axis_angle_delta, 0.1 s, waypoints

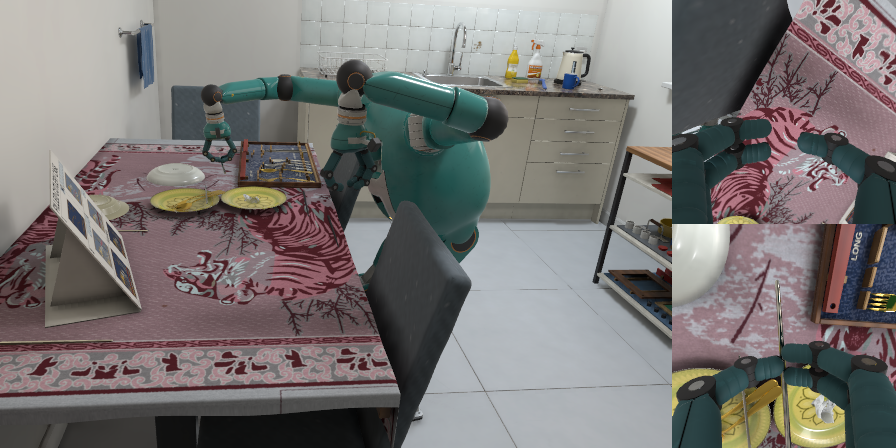R 556 -360 100, -13 -5 -99, -99 4 12, 0, tips 0 -9 129, 12 6 131, -12 7 130. L 401 498 289, 0 0 -100, 94 34 0, 21, tips 0 20 130, 12 -18 130, -12 -18 130. Base. Camera 805 1587 690, -31 -87 -38, -95 31 6

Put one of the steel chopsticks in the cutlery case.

right position: -7.1 -10.6 0.4; rotation: 0.14 -0.07 0.99 18.4; thumb: 0.0 0.3 -0.1; index: 0.0 -0.2 -0.1; middle: 0.0 -0.2 -0.1
left position: 0.0 0.0 0.0; rotation: 0.93 0.36 0.08 0.1; gripper: 2.2; thumb: 0.0 0.1 0.0; index: 0.0 0.0 0.1; middle: 0.0 0.0 0.1
base: 0.0 0.0 0.0
